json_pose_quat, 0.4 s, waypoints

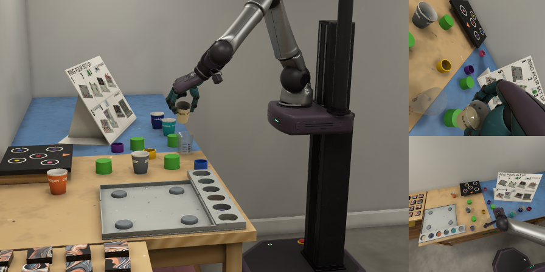R 532 216 983, 1 -38 -93, 100 1 0, 41, tips 15 18 124, 23 74 125, 6 74 125, -10 42 57, -22 41 52. Base. Camera 816 2135 1399, -18 -95 -25, -98 18 1
{"arm": {"position": [0.532, 0.216, 0.983], "rotation": [0.138, 0.689, 0.699, -0.133], "gripper": 0.041, "thumb": [0.015, 0.018, 0.124], "index": [0.023, 0.074, 0.125], "middle": [0.006, 0.074, 0.125], "ring": [-0.010, 0.042, 0.057], "little": [-0.022, 0.041, 0.052]}, "base": [0.000, 0.000, 0.000]}

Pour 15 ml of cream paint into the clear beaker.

{"arm": {"gripper": 0.026, "thumb": [0.015, 0.024, 0.123], "index": [0.024, 0.071, 0.124], "middle": [0.006, 0.071, 0.124], "ring": [-0.011, 0.043, 0.057], "little": [-0.021, 0.041, 0.053]}}
